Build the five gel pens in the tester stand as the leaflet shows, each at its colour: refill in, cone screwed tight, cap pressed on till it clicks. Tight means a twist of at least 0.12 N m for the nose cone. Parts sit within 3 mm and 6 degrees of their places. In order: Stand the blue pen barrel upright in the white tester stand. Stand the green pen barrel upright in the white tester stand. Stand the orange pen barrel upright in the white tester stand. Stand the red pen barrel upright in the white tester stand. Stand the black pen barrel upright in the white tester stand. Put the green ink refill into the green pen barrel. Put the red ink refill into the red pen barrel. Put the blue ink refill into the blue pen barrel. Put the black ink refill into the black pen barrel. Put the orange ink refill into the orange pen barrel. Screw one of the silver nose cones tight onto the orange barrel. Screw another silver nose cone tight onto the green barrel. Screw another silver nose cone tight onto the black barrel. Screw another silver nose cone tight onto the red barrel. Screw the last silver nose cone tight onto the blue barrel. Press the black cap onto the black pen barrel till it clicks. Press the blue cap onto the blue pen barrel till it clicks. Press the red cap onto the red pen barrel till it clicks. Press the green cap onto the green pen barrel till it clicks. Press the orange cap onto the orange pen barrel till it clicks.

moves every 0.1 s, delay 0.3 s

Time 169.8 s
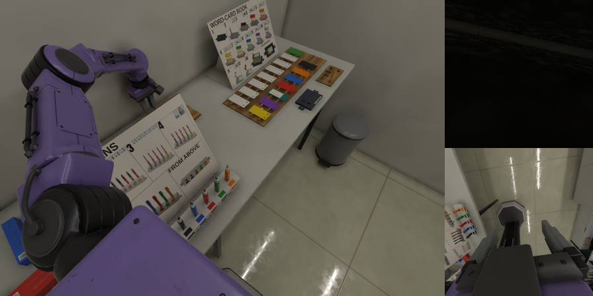C553 R587562274500600500581500442094e598511191 L424652416496600504563499578026e423558339 E536554

L500506500
L500506500
L500506500
L500507500
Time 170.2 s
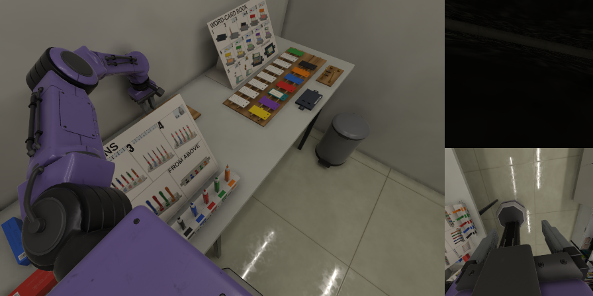C553 R587562274500600500581500442094e598511191 L424655416496600504563499578026e424560340 E536554

L500506500
L500506500
L500506500
L500507500
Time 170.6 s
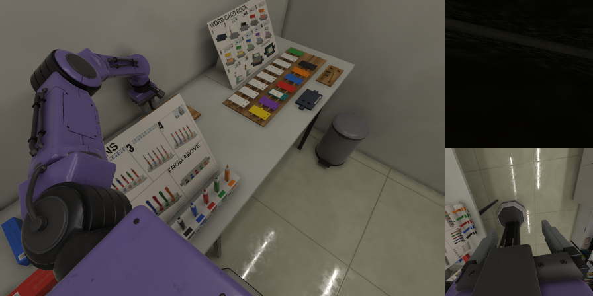C553 R587562274500600500581500442094e598511191 L424657416496600504563499578026e425561340 E536554

L500507500
L500506500
L500504500
hold
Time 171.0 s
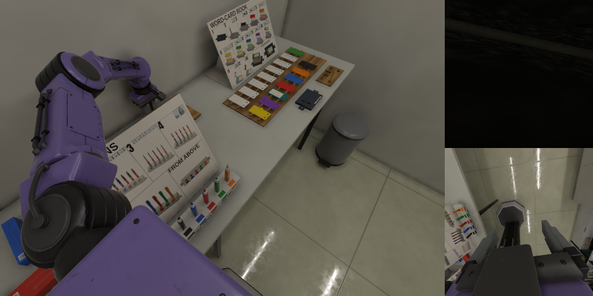C553 R587562274500600500581500442094e598511191 L424660416496600504563500578026e425563341 E536554

hold
hold
L500499500500500500474
hold
hold
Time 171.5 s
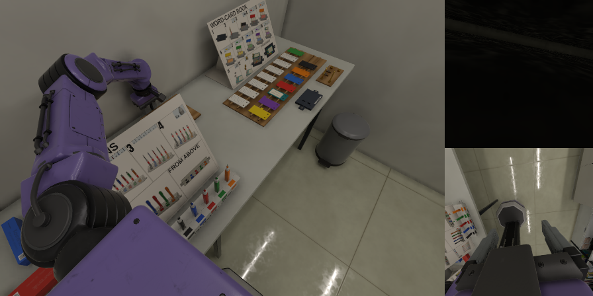C553 R587562274500600500581500442094e598511191 L424661416496600504563499578026e426564341 E536554

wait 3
L500498500
L501492499
L500485499
L500480500
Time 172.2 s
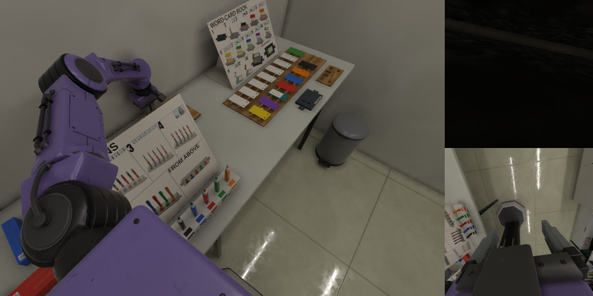C553 R587562274500600500581500442094e598511191 L424661416496600504563499578011e426564341 E536554

L500477500
L500474500
L501474499e491487494
L503474497e490487493
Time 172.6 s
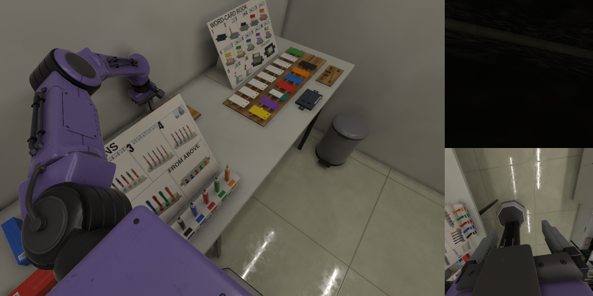C553 R587562274500600500581500442094e598511191 L424656416496600504563499578011e424561340 E536554

L504479497
L502487498
hold
hold
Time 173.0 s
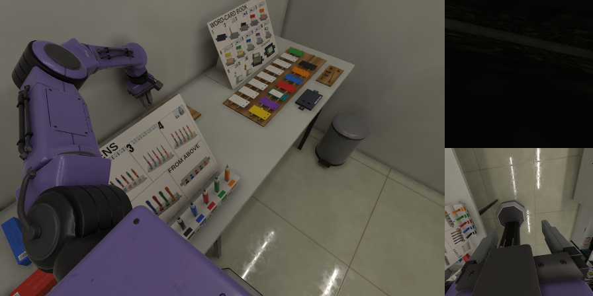C553 R587562274500600500581500442094e598511191 L424646416496600504563499578011e421555338 E536554

hold
L511490498
L523478496
L539465495
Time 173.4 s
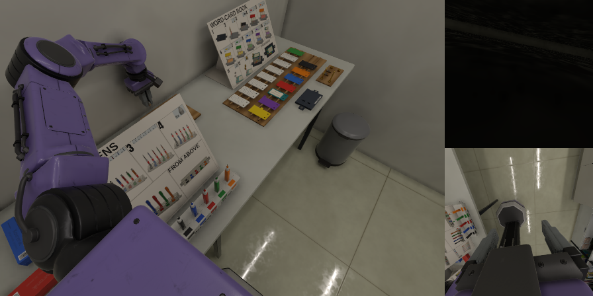C553 R587562274500600500581500442094e598511191 L425644415496600504563499578011e420554337 E536554

L550460494
L558458490e516471498
L562459485499500500500e517471496
L563463477e516470493
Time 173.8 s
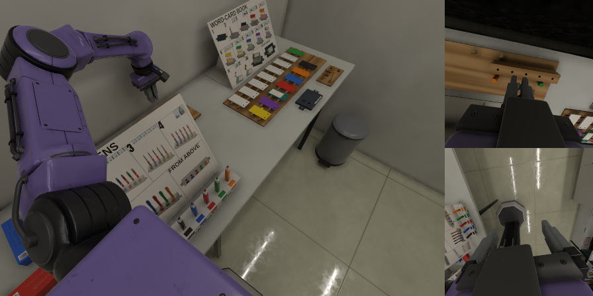C553 R587562274500600500581500442094e598511191 L434635414496600505563499578011e421548336 E536554

L563466470e518469491
L563471463e517469489
L561475458e517470488
L559481452e517472487
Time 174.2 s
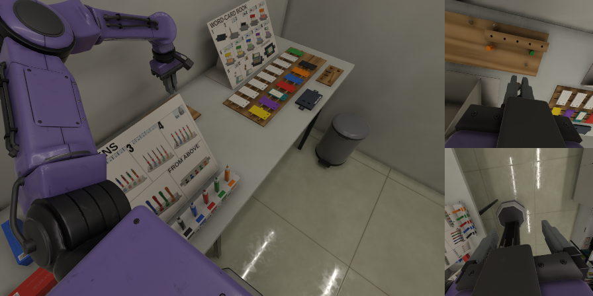C553 R587562274500600500581500442094e598511191 L457621408496600504563499578011e427537334 E536554

L556486447e517473485
L552492442499501500500e517475484
L548497439e517477484
L542503435e517479484
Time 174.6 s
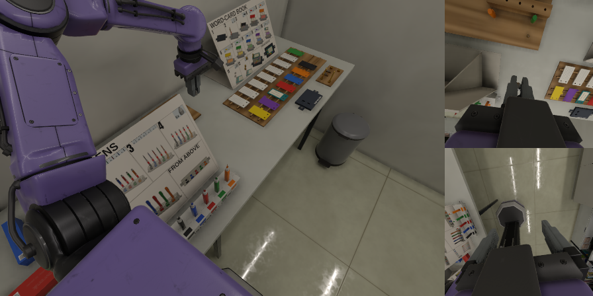C553 R587563274500600500581500442094e598511191 L479613393496600504563499578011e433526330 E536554

L536509432e516480484
L529515430e516482484
L522520431e516485486
L513523436e515488488
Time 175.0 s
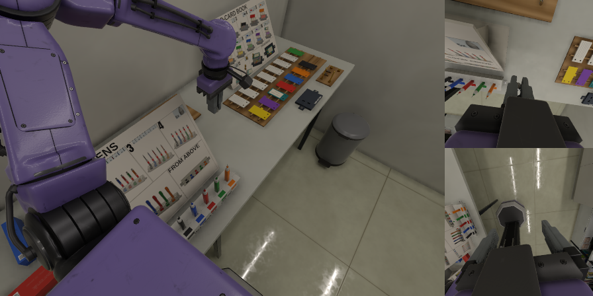C553 R587562274500600500581500442094e597511191 L496612371495600504563500577011e440517324 E536554

L506524444e515491490
L501523458
L499522471
L499515485
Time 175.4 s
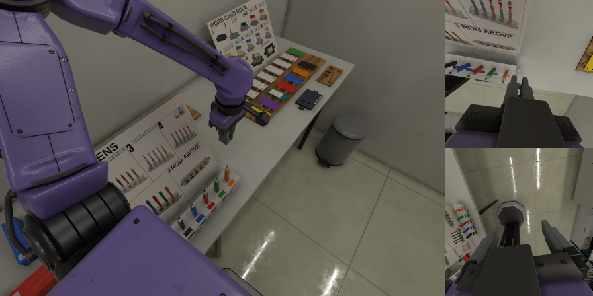C553 R587562274500600500581500442094e597511191 L503619347495600504563500577011e446511318 E536554

hold
L500502498
hold
hold
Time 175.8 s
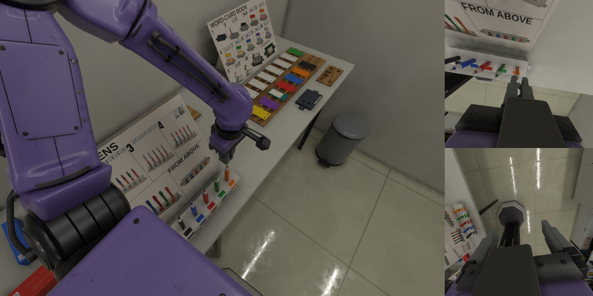C553 R587562274500600500581500442094e597511191 L503626337495600504563500577011e451509316 E536554

hold
L499502499
L498504499
L498506499
L499506500
L500506500
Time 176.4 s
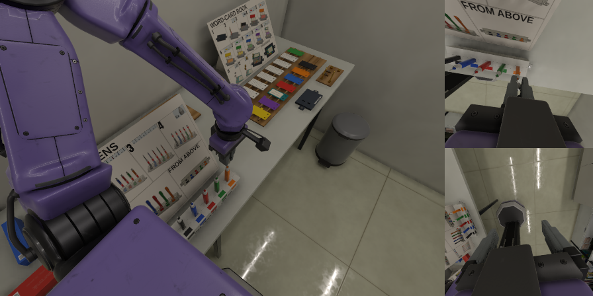C553 R587562274500600500581500442094e598511191 L503626337496600504563500577011e452509317 E536554

L500506500
L500507500
L500507500
L500507500
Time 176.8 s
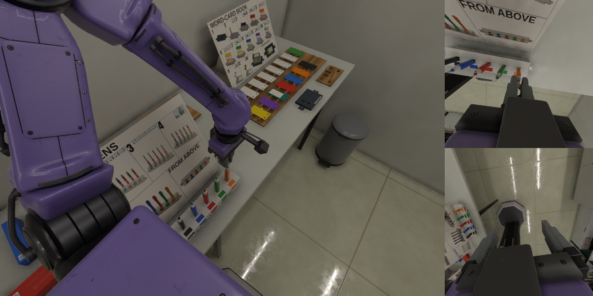C553 R587562274500600500581500442094e598511191 L502628336496600503563500577011e453510317 E536554

L500506500
L500506500e501504505
L500506500e501504505
L500504500e501503504
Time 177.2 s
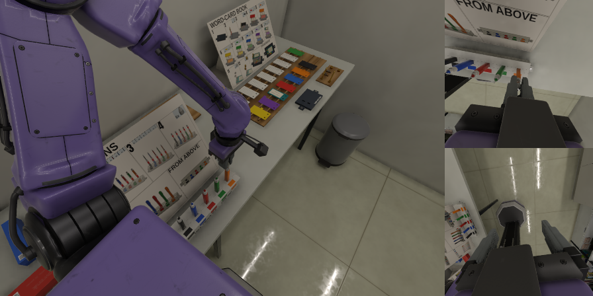C553 R587562274500600500581500442094e598511191 L502631336496600503563500577011e455510318 E536554

Le501501501
hold
hold
L501501501500523500500
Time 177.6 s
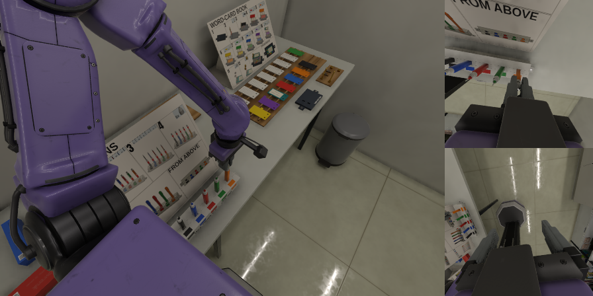C553 R587562274500600500581500442094e598511191 L503633336496600504563500577011e456511320 E536554

L502502502500547500500e480513516
L503502502500562500500
L504502502499565500500e470523522
L505502501500566500500e471526521
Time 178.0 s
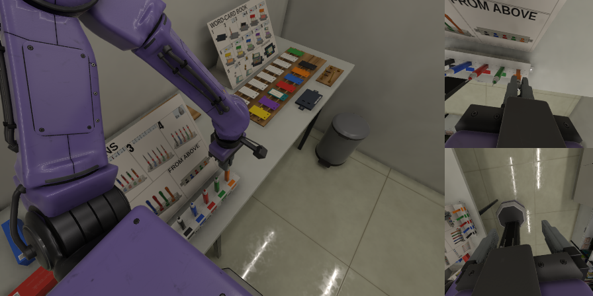C553 R587562274500600500581500442094e597511191 L503633337496600504569500573011e455512320 E536554

L505502500500567500500e471528519
L505502499500567500500e474528517
L504502498500567500500e476528515
L504502497500566500500e478529514
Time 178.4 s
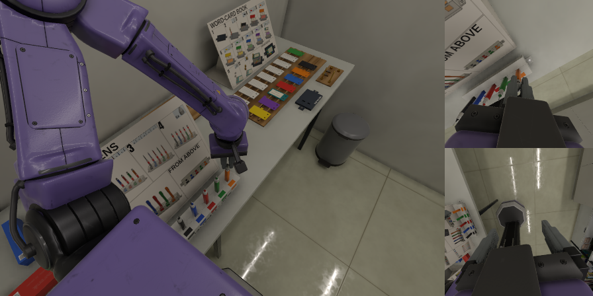C553 R587563274500600500581500442094e598511191 L504633337500600505600500501011e445519327 E536554

L503502496500566500500e481527512
L502502496500566500500e483526510
L501502496500566500500e485524508
L500502495500567500500e487523507
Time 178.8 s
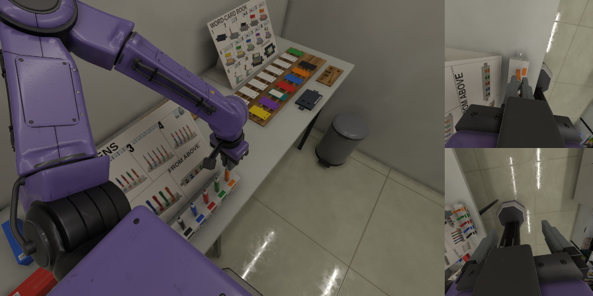C553 R587562274500600500581500442094e598511191 L506633337504600504567500426011e436529333 E536554

L499502495500567500500e490521506
L498502495500566500500e492519505
L497502496499565500500e493518505
L497502497499565500500e494515504
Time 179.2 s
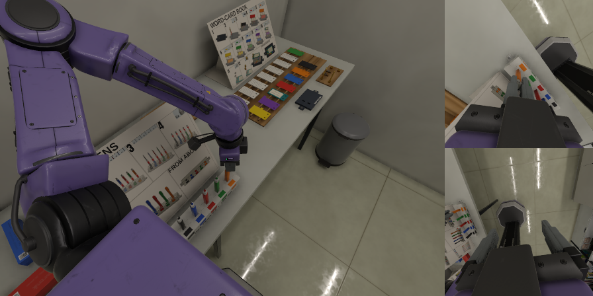C553 R587562274500600500581500442094e598511191 L506633335505600500490500400011e430538336 E536554

L496502497499565500500
L496502498500566500500
L495502499500566500500e496515504
L495502500499567500500
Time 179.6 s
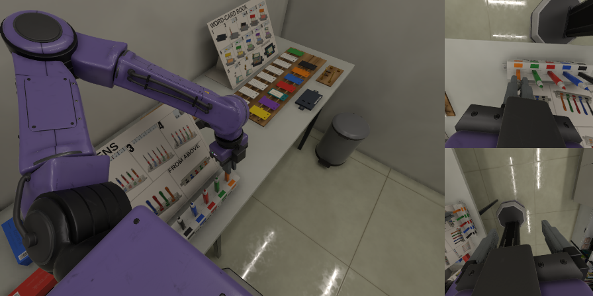C553 R587562274500600500581500442094e598511191 L505633333503600496420500440011e427544338 E536554

L495502501499567500500
L495502502499567500500
L496502503499566500500
L497502503499566500500e497512502
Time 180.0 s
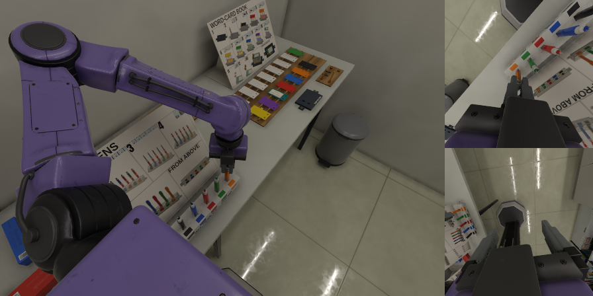C553 R587562274500600500581500442094e598511191 L504634333499600495402500519011e426548339 E536554

L497502504500566500500
L498502504500567500500
L499502504499563500500
L500502503499544500500
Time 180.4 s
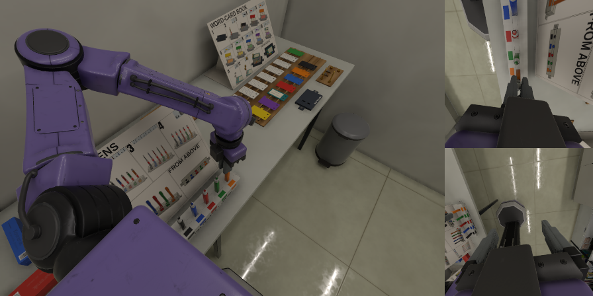C553 R587563274500600500581500442094e598511191 L502634334495600497449500586011e426551339 E536554

hold
hold
hold
hold
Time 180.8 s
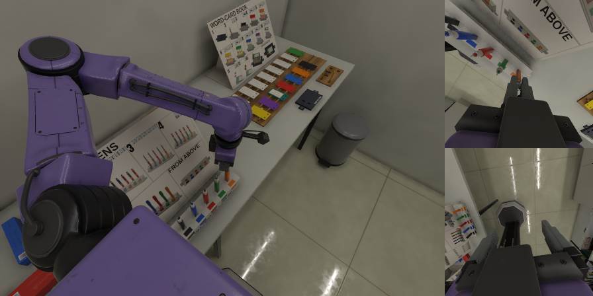C553 R587562274500600500581500442094e598511191 L502633336495600501521500598011e425554340 E536554

L500502498500476500514
L501502496500451500510e502496500
L502501496500434499500e502494499
L503500496500431499500e501494499
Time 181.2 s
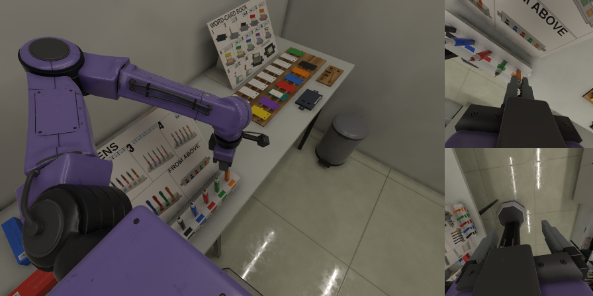C553 R587562274500600500581500442094e598511191 L502633336495600501526500597011e425554340 E536554

L503499497501431499500e501492499
L503499498501431499500
L503500499501430500500
L504500500501430500500e504488498
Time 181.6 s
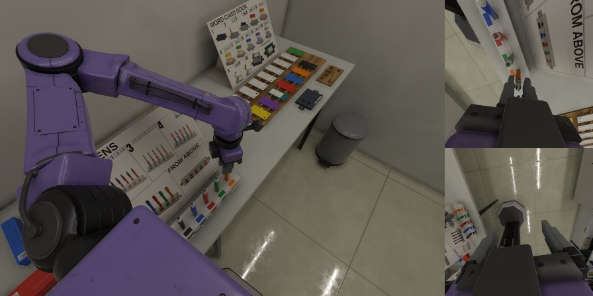C553 R587562274500600500581500442094e597511191 L503634334496600498457500590021e425552339 E536554

L503500501501430500500e504489498
L502500502502431500500
L501500502502431501500e506486498
L500500502501431501500
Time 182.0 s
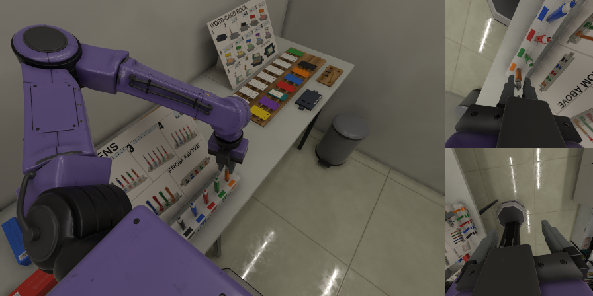C553 R587562274500600500581500442094e598511191 L504634334499600497403500524021e426548339 E536554

L500499501501430501500
L500499501501430501500e509482496
L499500501500431501500
L499500501500432501500e510483495
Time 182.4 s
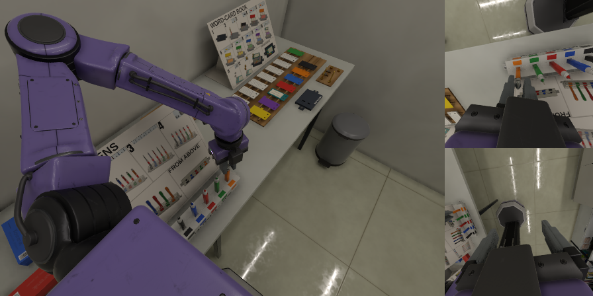C553 R587562274500600500581500442094e598511191 L504634335500600499419500441021e428544338 E536554

L499500501500432500500
L500500500500431500500e514479493
L500500499500431500500
L500500499500431501500e518477490
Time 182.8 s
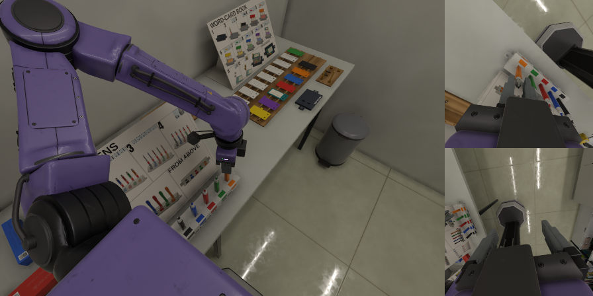C553 R587562274500600500581500442094e598511191 L504634335500600500494500400021e432537336 E536554

L500499500500431500500
L500499500500430500500e520476486
L500499500500430500500e523475485
L500500500500431500500
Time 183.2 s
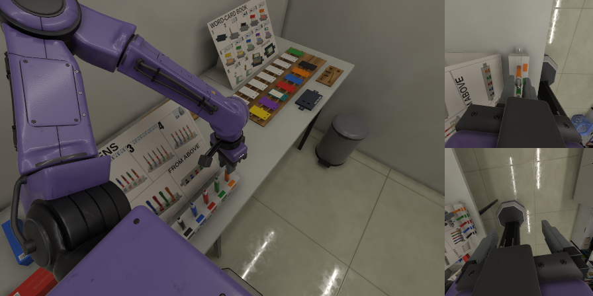C553 R587563274500600500581500442094e598511191 L504634335500600500573500432021e437528333 E536554

L500500500500431500500e528476481
L500500500500431500500e529478480
L500500500500431500500e530480478
L500500500500435500500e529483478
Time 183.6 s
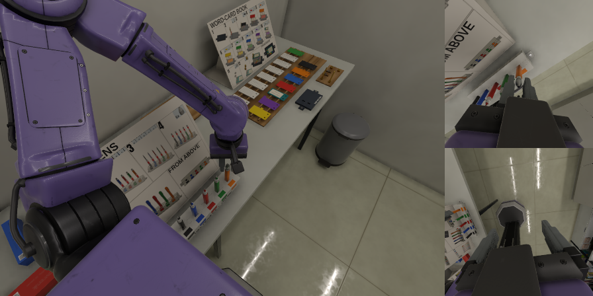C553 R587562274500600500581500442094e598511191 L504634335500600500599500514021e446519327 E536554

L500499501501455500500
L500499500500478500500
hold
hold
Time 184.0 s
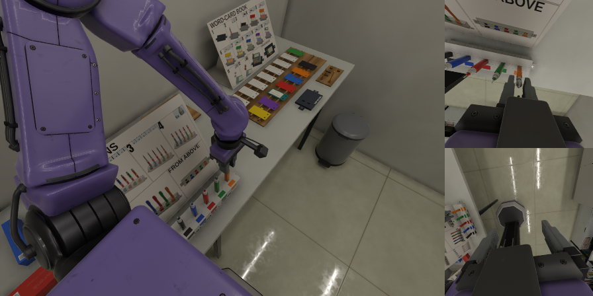C553 R587562274500600500581500442094e598511191 L504634335500600500553500585021e457511320 E536554

hold
L500500500500525500479e489506510
L500500500500550501500e478513518
L500500500500566500500
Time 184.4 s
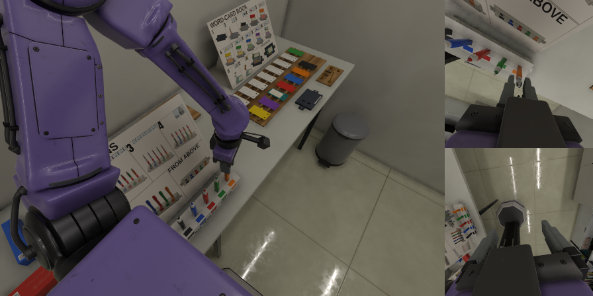C553 R587562274500600500581500442094e598511191 L504634335500600500536500593021e459510317 E536554

L499501501500569500500e469522523
L499501501500569500500e469525522
L500501500500569500500
L500500500500569500500e476526517
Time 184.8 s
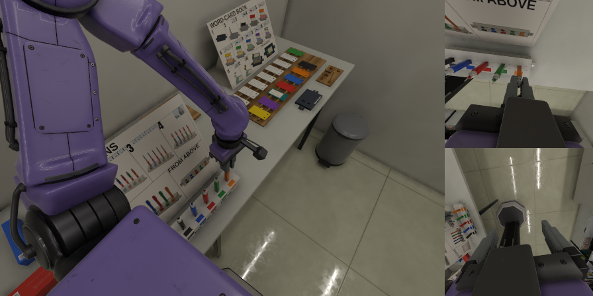C553 R587562274500600500581500442094e597511191 L504634335499600500576501565011e453514322 E536554

L501500500500569500500e477526516
L501500501500569500500
L500501501500569500500e481526513
L500501500500570500500
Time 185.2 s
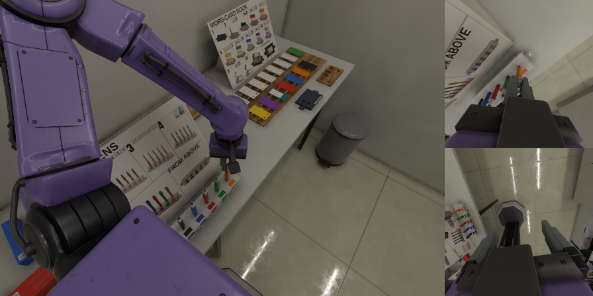C553 R587562274500600500581500442094e598511191 L504634335500600500599500483011e442522330 E536554

L501500500500570500500e485524509
L501500500500570500500
L501500500500569500500e488522507
L500500500500568500500
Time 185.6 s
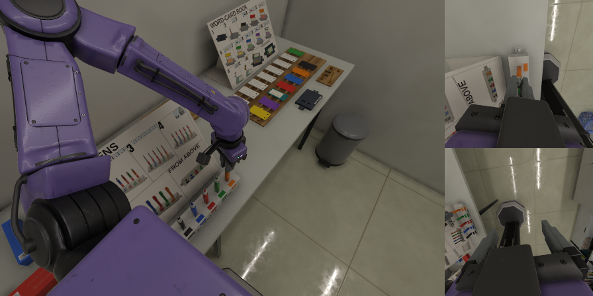C553 R587562274500600500581500442094e598511191 L504634335500600500549500413011e435532334 E536554

L500501500500568500500e490519505
L501501499500568500500
L501500499500569500500e492518504
L500500499500569500500
